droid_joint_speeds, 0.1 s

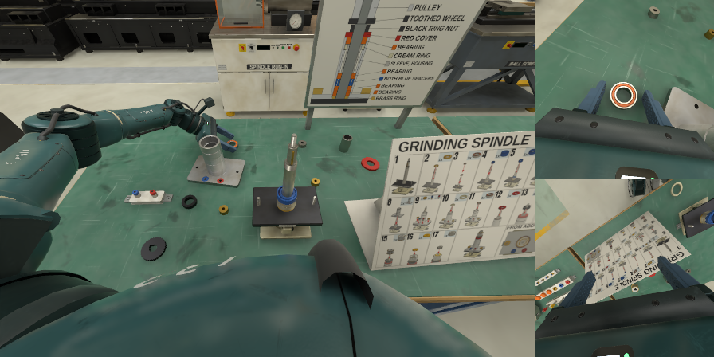R joints -14 135 32 100 -45 93 -150, 386 -306 391, 0 0 -100, 0 100 0, 110. L joints 71 42 -97 44 -31 55 -90, 624 296 19, 33 -67 -67, -89 -45 1, 65. Torso joints 430. Base. Head 15 50. Camera 104 20 503, 62 17 -77, 26 -97 0

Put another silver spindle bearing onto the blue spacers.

[0.00, 0.00, 0.00, 0.00, 0.00, 0.00, 0.00, 0.00, 0.00, -0.02, 0.01, -0.02, 0.01, 0.02, 0.00, 0.62, 0.000, 0.000, 0.000, 0.00, 0.00, 0.00]
